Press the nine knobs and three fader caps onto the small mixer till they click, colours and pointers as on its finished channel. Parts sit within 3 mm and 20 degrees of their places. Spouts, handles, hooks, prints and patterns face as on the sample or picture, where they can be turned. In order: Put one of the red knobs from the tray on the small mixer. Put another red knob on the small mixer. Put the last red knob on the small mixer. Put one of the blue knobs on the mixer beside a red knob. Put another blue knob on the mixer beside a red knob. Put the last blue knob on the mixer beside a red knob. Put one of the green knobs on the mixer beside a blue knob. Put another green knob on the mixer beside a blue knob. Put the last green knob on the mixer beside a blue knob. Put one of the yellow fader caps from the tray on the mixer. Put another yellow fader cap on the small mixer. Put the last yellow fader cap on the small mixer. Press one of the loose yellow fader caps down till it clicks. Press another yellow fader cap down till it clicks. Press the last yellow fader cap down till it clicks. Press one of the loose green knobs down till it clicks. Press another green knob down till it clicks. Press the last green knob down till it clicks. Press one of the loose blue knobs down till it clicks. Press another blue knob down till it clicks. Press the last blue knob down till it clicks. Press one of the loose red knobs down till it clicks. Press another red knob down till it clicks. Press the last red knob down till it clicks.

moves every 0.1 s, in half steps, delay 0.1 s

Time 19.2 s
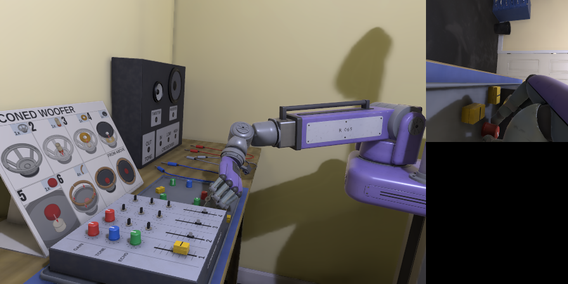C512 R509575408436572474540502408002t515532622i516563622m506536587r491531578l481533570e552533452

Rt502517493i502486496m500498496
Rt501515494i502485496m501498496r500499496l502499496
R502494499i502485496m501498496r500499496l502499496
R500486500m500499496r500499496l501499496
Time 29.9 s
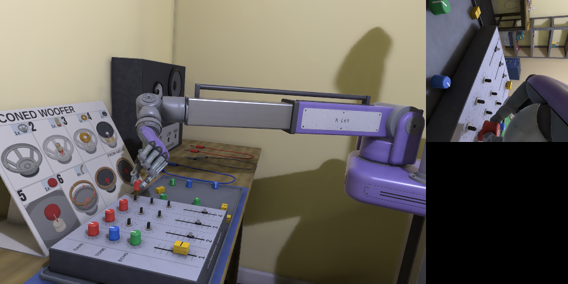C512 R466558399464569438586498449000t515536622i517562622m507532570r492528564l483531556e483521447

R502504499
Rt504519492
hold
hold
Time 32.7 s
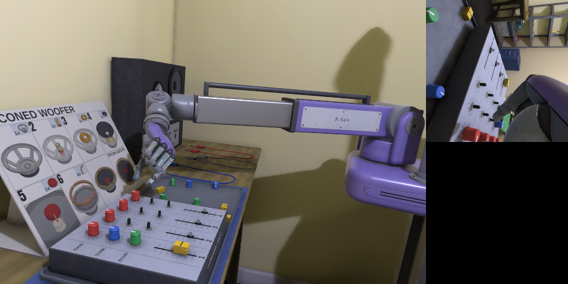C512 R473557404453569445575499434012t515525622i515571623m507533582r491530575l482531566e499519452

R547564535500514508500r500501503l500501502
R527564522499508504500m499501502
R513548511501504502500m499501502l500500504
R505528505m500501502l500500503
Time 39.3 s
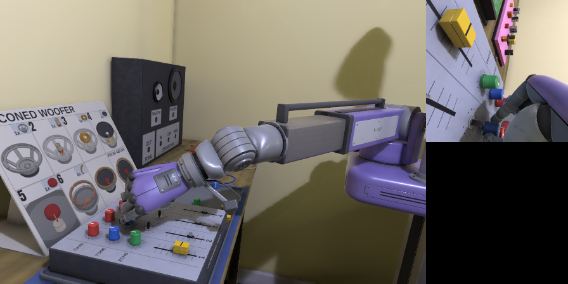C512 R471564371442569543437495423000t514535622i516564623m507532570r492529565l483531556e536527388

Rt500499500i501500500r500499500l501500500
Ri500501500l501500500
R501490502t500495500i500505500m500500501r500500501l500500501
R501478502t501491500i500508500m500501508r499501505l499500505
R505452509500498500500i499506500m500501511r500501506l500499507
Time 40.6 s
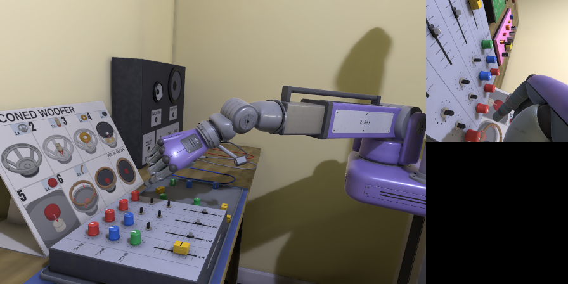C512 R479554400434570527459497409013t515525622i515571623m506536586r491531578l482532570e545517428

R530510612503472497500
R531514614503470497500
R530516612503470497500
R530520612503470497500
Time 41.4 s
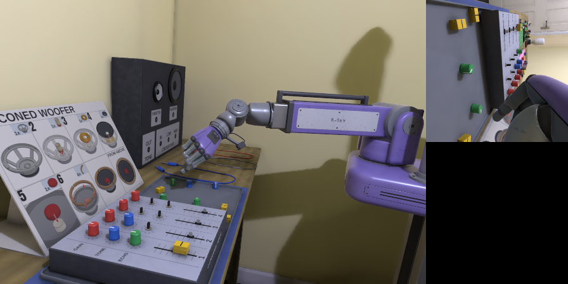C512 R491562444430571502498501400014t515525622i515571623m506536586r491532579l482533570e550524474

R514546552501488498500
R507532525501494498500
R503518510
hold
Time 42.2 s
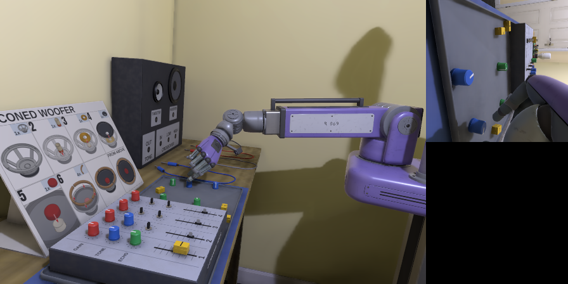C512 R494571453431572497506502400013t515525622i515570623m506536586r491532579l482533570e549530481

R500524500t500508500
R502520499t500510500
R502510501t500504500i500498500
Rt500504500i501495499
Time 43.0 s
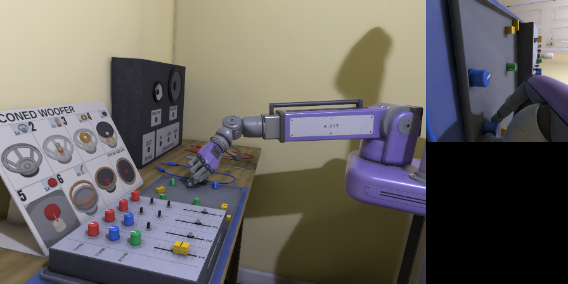C512 R494576453431572497506502400000t515537621i516564622m506535584r491531576l482532568e549533481

R502494499t502516494i503482495m500498496r500499496l502500496
R502486499t502515494i503482495m500498496r500499496l502500496
R498466492500498500500m500499496r500499496l501499496
R494446479500494500500m500499496r500499496l501499496
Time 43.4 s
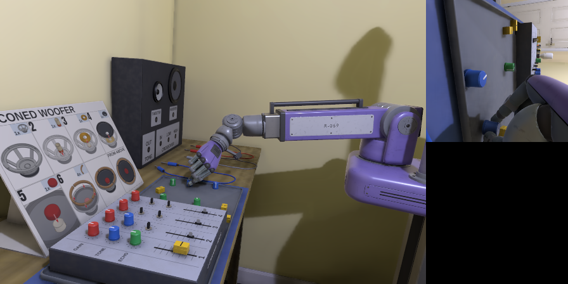C512 R493573452431572497507502400000t515537621i516563622m506533579r492530572l484531563e549531480

R487438454498486501500m500499496r500499496l500499496
R479442431498480501500m500499496r500499496
R474452412498478501500m500499496r500499496l500500498
R472464406498476501500m500499496r500500496l500501498
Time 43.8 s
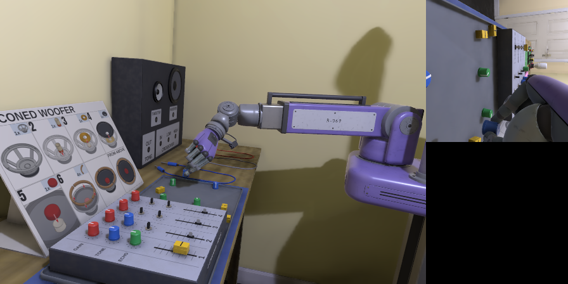C512 R489562439432572488518501402000t515537621i516563622m507532575r492528568l483530558e541522473

R471472402498474501500
R469480403498474501500m500500497r500500497
R471484402496474501500
R471488400496472499500m500501498r500500497
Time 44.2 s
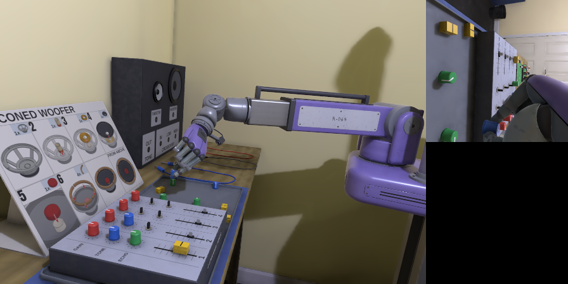C512 R483558418435572476535501406000t515537621i516563622m507532571r492528565l483531557e529519459

R471492400498472499500
R469496401498474499500
R471498400498474501500
R471502402496474501500
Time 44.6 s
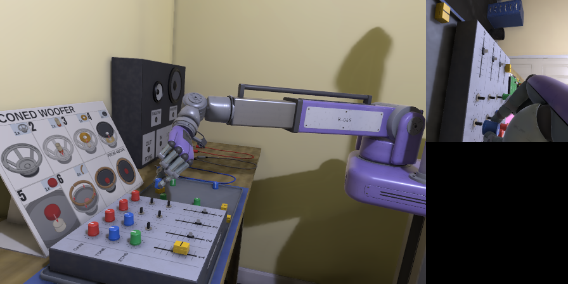C512 R477557397441572464552499415000t515537621i516563622m507532570r492529564l483531556e514518444

R477506421498480501500
R482508443498484501500
R492508471
R499506490
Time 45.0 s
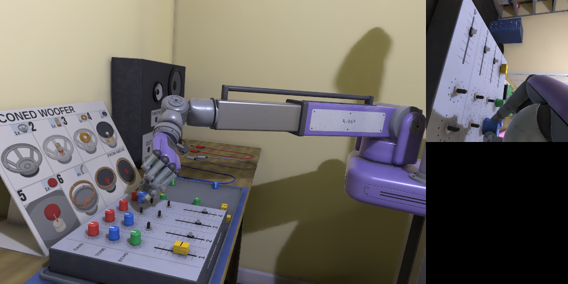C512 R473558385446572457562499421000t515537621i516563622m507532570r492529564l483531556e506520435

R502502501
hold
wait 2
R500502500498500501500
R499504498496502501500
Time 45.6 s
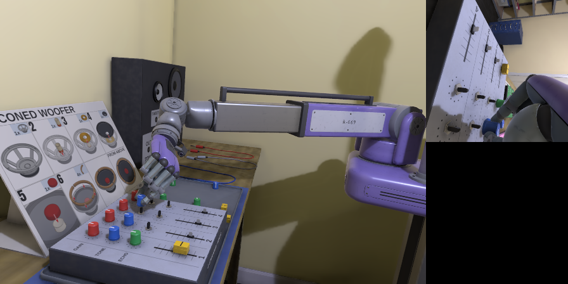C512 R473559384446572456562498421000t515537621i516563622m507532570r492529564l483531556e505521434

R500506500
R502506501498500501500
R502508501
R502508499
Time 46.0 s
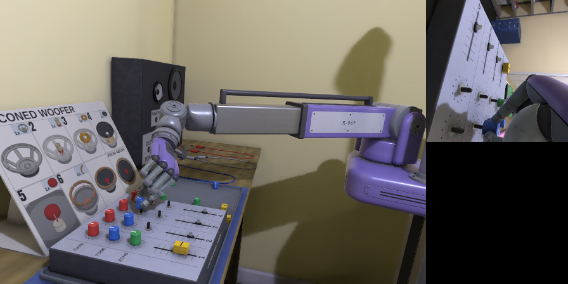C512 R473561384446571455561497421000t515537621i516563622m507532570r492529564l483531556e506523434

R500506500t503514495
R501504502
hold
hold
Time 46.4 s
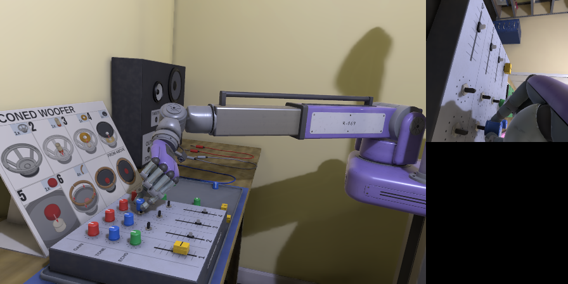C512 R473562384445571455561497421000t513537621i516563622m507532570r492529564l483531556e506524434

hold
R501496502
R501490502
hold
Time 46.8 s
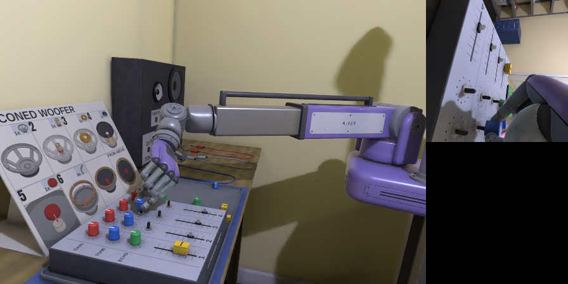C512 R473561384445571455561497421000t514537621i516563622m507532570r492529564l483531556e506523434

hold
Rt503512495i502486496
Rt502507498i501492498
Rt501505499i501494499
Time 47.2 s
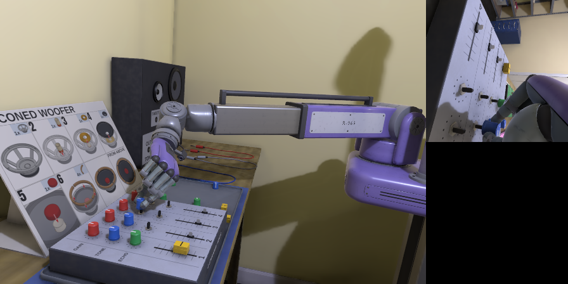C512 R473561384446571455561497421000t516536621i516563622m507532570r492529564l483531556e506523434

hold
R501496502501490502500t500506498
R501494504503478503500t500509498i501491498
R499492504504470505500
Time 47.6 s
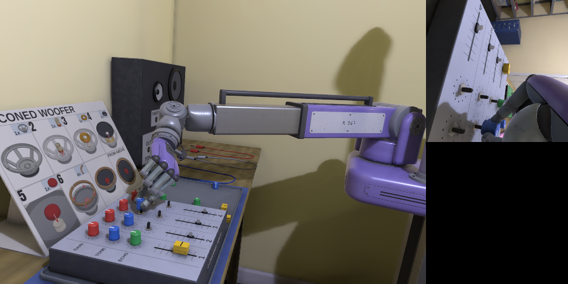C512 R473561384446571454563498422000t517535622i516563622m507532570r492529564l483531556e505523434

R500492506504470505500
R501498504503478503500
R502504501
R502508499
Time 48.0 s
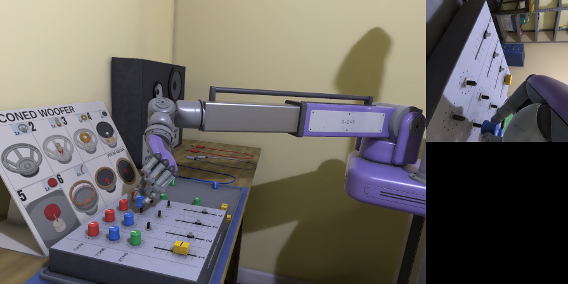C512 R473560384454570446577502436000t516535623i516563622m507532570r492529564l483531556e498521434

R502510501
R502506501
hold
hold
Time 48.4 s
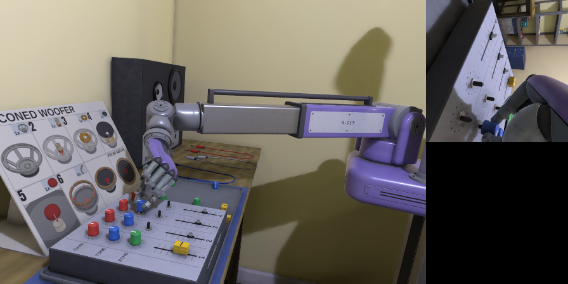C512 R473562384454570446577502436000t516535623i516563622m507532570r492529564l483531556e498523434

R502502499t500506498i500495499r500500499
R502506499t500501500i500499500r500500499
R502506501t500499500i500501500r499500500
Rr499500500
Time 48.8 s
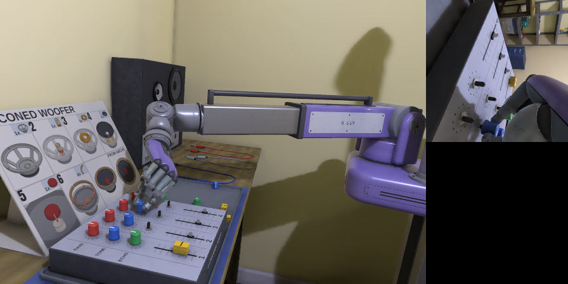C512 R473563384454570446577502436000t516534623i516564622m507532570r492529564l483531556e498524434

Rt500499500i500501500r500500499
Rt500499500i500501500r500500499
R500492500t500496500i500504500
R504482505t500491499i500508500m500500503r500501504l500500502
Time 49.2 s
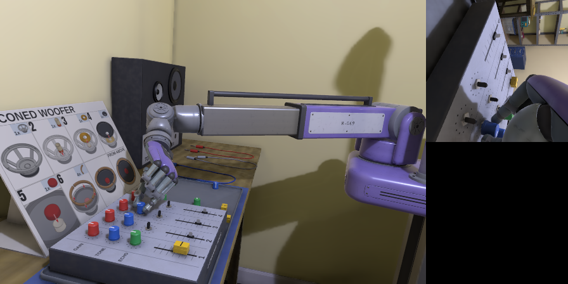C512 R473563384454570446577502436001t516533623i516565623m507532570r492528564l483531556e498524434

R515472525m500502511r500501506l500500509
R531468552t499495499i499504500m500501508l500501510
R546476577m500500508r499502509l500500505
R554488591500502500500i499499500m500501506l500500505
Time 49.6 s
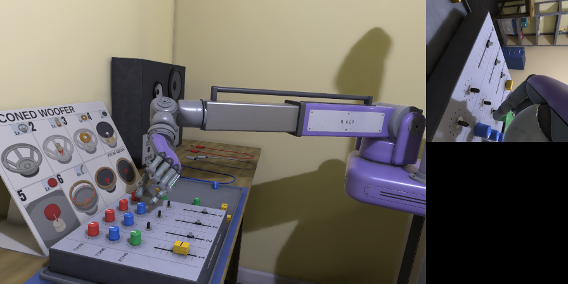C512 R477558391454570446577502436013t515525622i515572623m507533579r492530571l482531564e503519442

R557496596i500498500r500501503l500500505
R558500600500502500500r500501502l500501505
R558504600m500501502
R558506600500502500500m500501502
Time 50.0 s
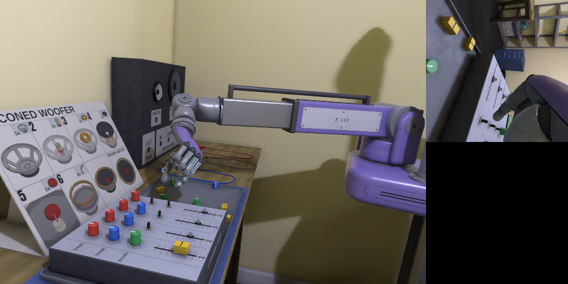C512 R488558410453570446576502435013t515525622i515571623m507534584r491531577l482531569e516520459

R558508598
R558512600m499501502
R558514598500502500500m499501502
R558518598
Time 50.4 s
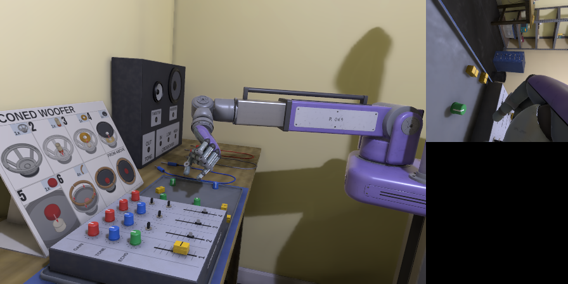C512 R500560430452569446576502434013t515525622i515570623m506535586r491532578l482532570e528522476

R558524598
R552528594
R541532574
R531534552
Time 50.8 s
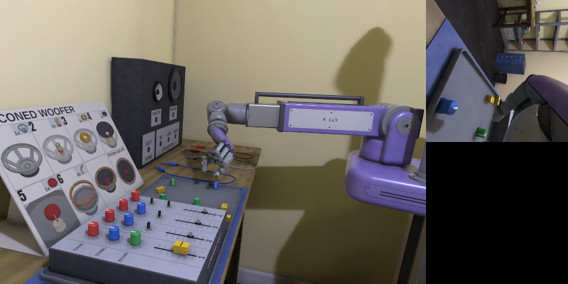C512 R511565449451569447575502434014t515525622i515570623m506536587r491532578l482532570e538527490

R516526527502502499500
R507514511
R501504504
hold
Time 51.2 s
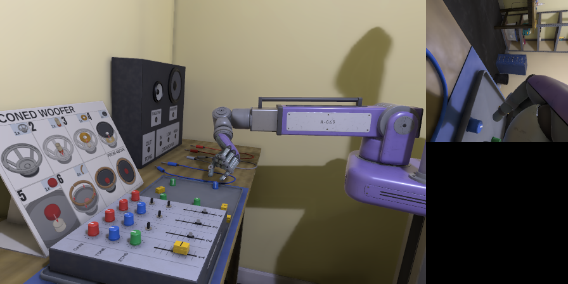C512 R513570454451569447574502433014t515525622i515570623m506536587r491532578l482532570e540529493

hold
hold
R502510501t500503500i500499500
R502522501t500506500i500496500
R502526501t500509500i500493499
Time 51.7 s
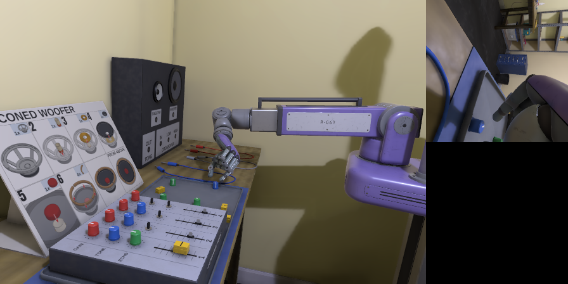C512 R513571454451570448574502433012t515526622i515570623m506536587r491532578l482532570e540531493

R501520502t500509500i501491499
R502512501t500503500i501493499
Rt500503500
Rt501505498i500501500m500500499r500499499
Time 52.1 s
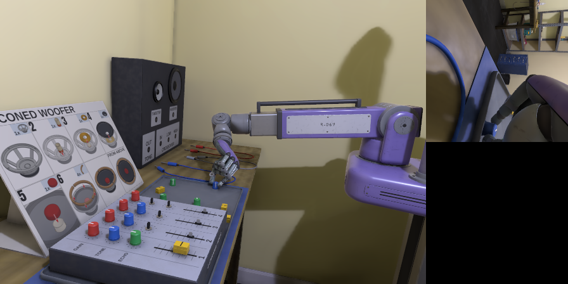C512 R513575454451570448574502433002t514533622i516563622m506536587r491532578l482532570e540534493

Rt503514495i501494499m501499496r500499496l501500497
Rt504519492i502487496m501498496l501499496
R500498500t503516494i502485496m500498496r500499496l502499496
R500494500t503515494i503482495m500498496r500499496l502500496
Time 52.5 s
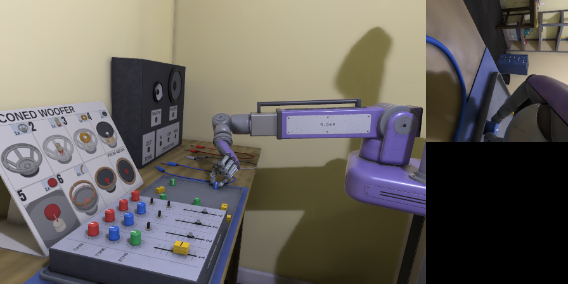C512 R513575454451570448574502433000t515537621i516564622m507535584r491531575l483531566e540534493

R500486500m500498496r500499496l501500496
R495464491500508500500t502515494m500499496r500499496l501499496
R490442478498518501500m500499496r500499496l500499496
R480438458498536501500m500499496r500499496
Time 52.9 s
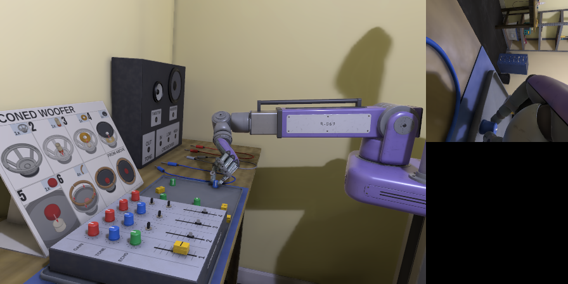C512 R512570453449570449572502431000t515537621i516563622m507533579r492530571l484530561e541529491

R472446443498550501500m500499496r500499496l500500498
R468460434498556501500m500499496r500499496l500501498
R465468431498558501500
R462476429498560501500m500500497r500500496
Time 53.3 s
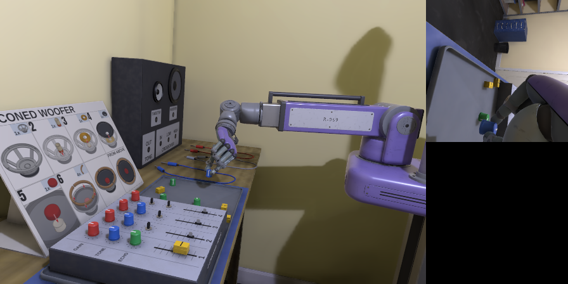C512 R506561442436570468545501411000t515537621i516563622m507532574r492528567l483531558e549522478

R462480429498562501500
R464484429499560502500
R464486429499560502500m500501498r500501498
R463490431499558502500
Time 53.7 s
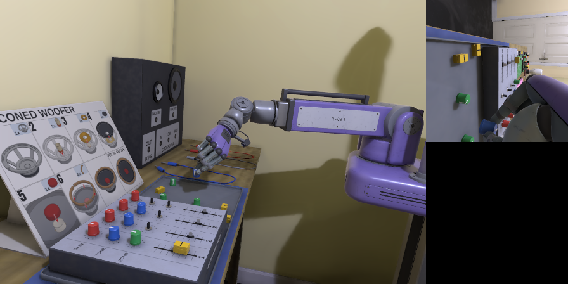C512 R497558428429570497505501400000t515537621i516563622m507532572r492528565l483531557e554519459

R461492432499558502500
R460492430499558502500
R460494430499558502500
R460496430499558504500
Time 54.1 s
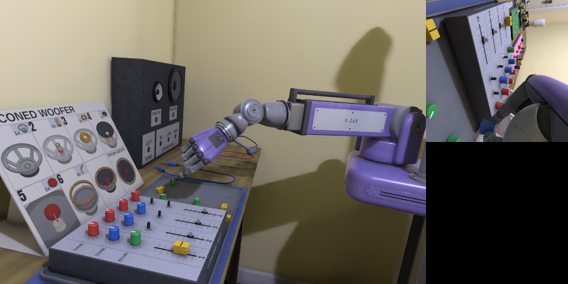C512 R490557417433571522470501405000t515537621i516563622m507533570r492529564l483531557e554519442

R458498431499558504500
R458500431499556504500
R457502435501556502500
R462504444501550502500
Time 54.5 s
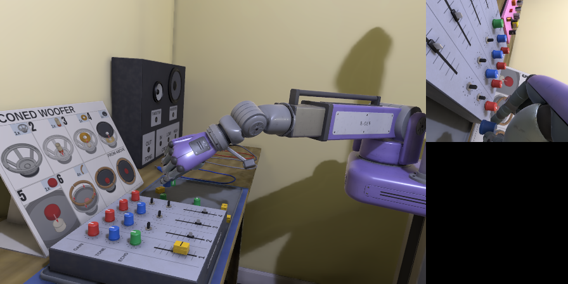C512 R482557403447570548432499426000t515537621i516563622m507533570r492529564l483531557e545519411

R469506455501540502500
R482508474501524502500
R494508491501510502500
R502504499
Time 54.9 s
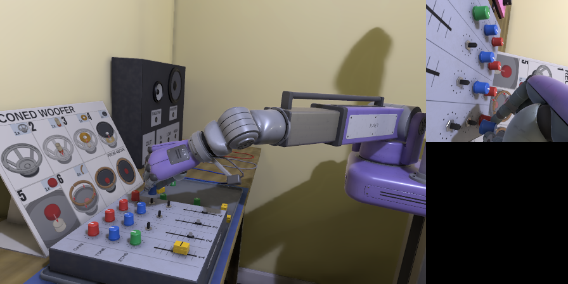C512 R476558395460570559417499445000t515537621i516563622m507533570r492529564l483531557e539521398

hold
hold
hold
R501500502502500499500
R502502501503500497500
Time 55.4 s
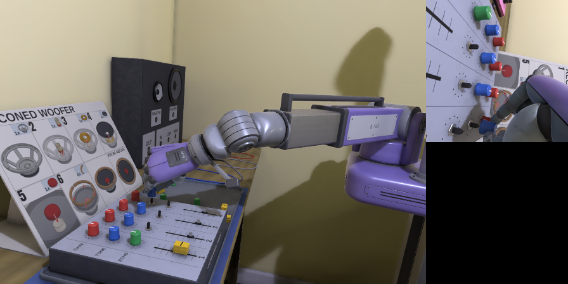C512 R477559395460569560417499445000t515537621i516563622m507533570r492529564l483531557e539521397

R502504501
R502506501
R501508502
R500510500
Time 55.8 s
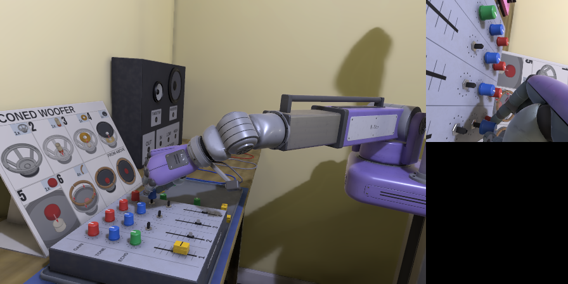C512 R477560395460569560417500445000t515537621i516563622m507533570r492529564l483531557e539522397

Rt502514495l501500500
hold
hold
R501502502t502512496i501487497
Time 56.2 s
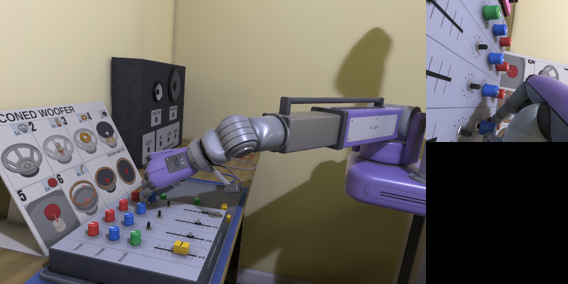C512 R477561395460569560417500445000t515536621i516562622m507533570r492529564l483531556e539523397

R501506502t501504498i501496499r500500499
R501506502t500500499i500501500r500500501l500500501
R502502501t500500499r499500500l500500501
Rt500500499i500501500r499500500l500500501
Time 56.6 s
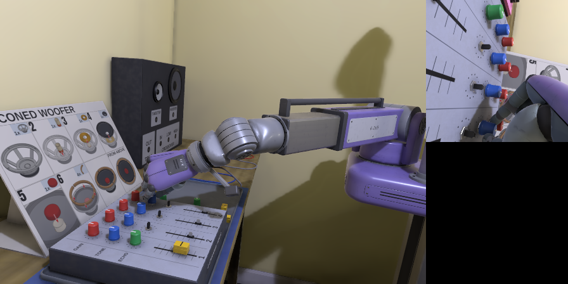C512 R477563395460569560417500445000t515534621i516564623m507533570r492529565l483531557e539524397

Rt500499500i500501500r500500499l500500499
Rt500497500i500503500
Rt500496501i500505500l501500500
R501492502m500500502r500500501l500500502
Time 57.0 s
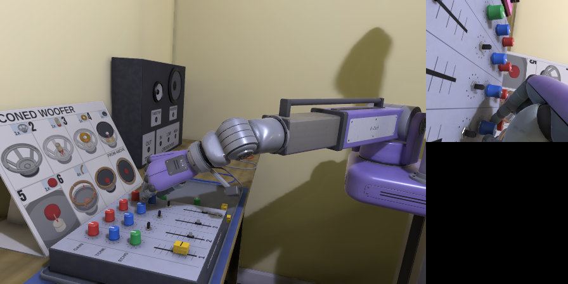C512 R477563395460569560417500445003t515532621i516567623m507533570r492529564l483531556e539524397

R503484503t500494500i500504500m500500506r499501505l501499505
R512468513t500494500i499502500m500500509r499501506l500500506
R526456528500498500500m500502508l500501510
R547468549499498498500r500500506
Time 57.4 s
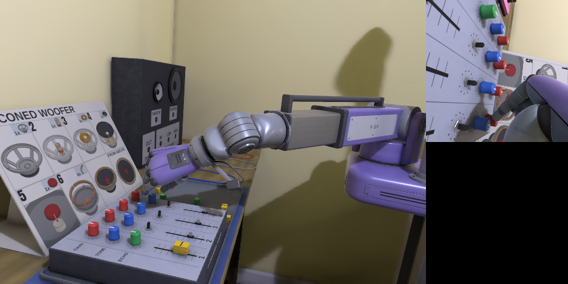C512 R479557397460569560417500445011t515526621i516571623m507533579r492530571l483531563e541520399

R563492566497498497500m500501503r500500505l500501504
R569512572497498497500m500501503r500501504l500501502
R569524572497498497500m500501503l500501502
R566538569499498496500m500501503r500501502l500501504
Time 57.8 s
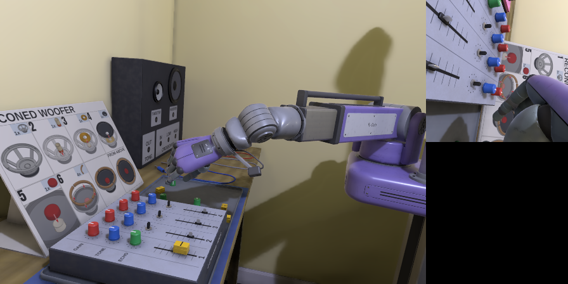C512 R492559411460571558418501443013t515525621i515571623m507535583r492531577l482532567e554520413

R560548560m499501503
R541552543499498498500m499501503
R523544523
R509528510
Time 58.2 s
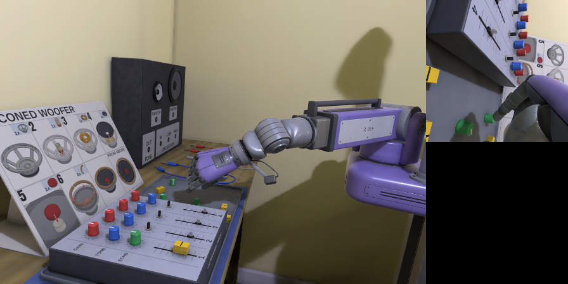C512 R501568419460572557419501442013t515525622i515571623m506536586r492531578l482532570e563527423

R504514505
R501504502
hold
hold
